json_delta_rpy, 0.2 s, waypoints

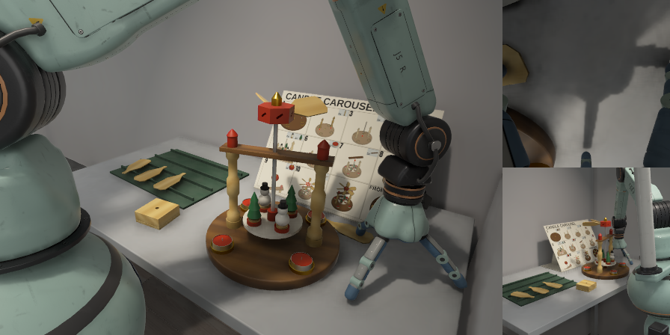R 357 -363 1, -3 -3 -100, -75 -66 5, 142, tips 0 -109 127, 95 55 129, -96 55 129. Base. Camera -150 -400 399, 77 50 -40, 55 -84 1

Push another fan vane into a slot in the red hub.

{"arm": {"position": {"x": -13.7, "y": 0.3, "z": -0.1}, "rotation": {"roll": -0.2, "pitch": 0.1, "yaw": -6.3}, "thumb": {"thumb_x": 0.0, "thumb_y": 0.1, "thumb_z": 0.0}, "index": {"index_x": 0.2, "index_y": 0.2, "index_z": -0.3}, "middle": {"middle_x": 0.1, "middle_y": 0.6, "middle_z": 0.0}}, "base": {"forward": 0.1, "left": -0.1, "turn_left": 0.0}}
